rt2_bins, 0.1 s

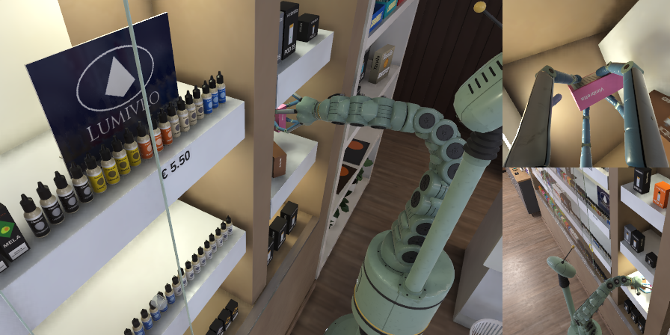R 595 -87 1366, 87 -26 -41, 16 95 -27, 51, tips 0 -26 191, 39 -13 191, 24 34 191, -16 22 192, -58 -19 191. Camera 73 967 2046, 40 -67 -63, -86 -52 0

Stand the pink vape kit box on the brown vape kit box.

0 122 142 134 127 127 122 205 128 128 128 128 128 128 128 128 128 128 128 128 128 128 128
